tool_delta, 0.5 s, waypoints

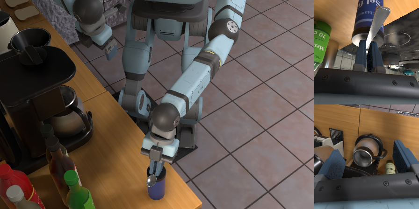R -176 681 829, 0 94 34, 79 21 -57, 94. L -1 901 530, -15 91 -40, 94 0 -35, 7. Camera 1055, 0 76 65, 100 0 0

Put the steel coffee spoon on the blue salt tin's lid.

R500500500500500500500 L500500501500500501525
